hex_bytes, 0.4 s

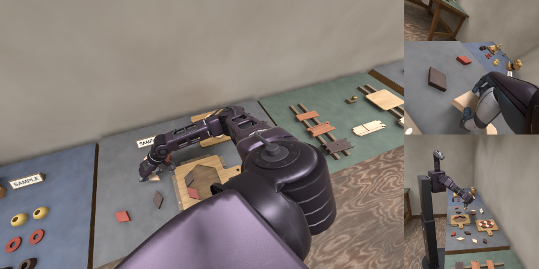R -218 638 185, 1 100 -2, -86 0 -51, 21, tips 13 16 91, 14 61 92, 5 38 53, -8 35 48, -18 35 43. Base. Head -40 57. Camera 703, 0 84 54, 100 0 0

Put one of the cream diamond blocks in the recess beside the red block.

B2B45381884882B2D1EC0800800800800800800800800800800800800800800800800800800800800
